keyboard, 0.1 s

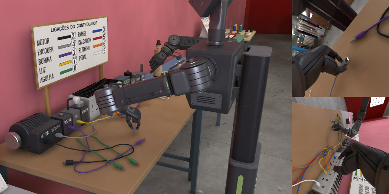R 46 428 1674, -55 81 18, -30 0 -95, 14, tips 12 21 104, 13 58 105, 6 36 62, -8 34 55, -18 33 50. L -41 619 1342, 7 95 29, -99 3 14, 3, tips 15 -29 104, 16 -50 106, 6 -38 52, -9 -35 47, -18 -35 43. Base. Camera 652, 1 33 94, 100 -2 0

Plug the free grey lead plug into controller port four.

L> a5 f5 s4 e3 x3
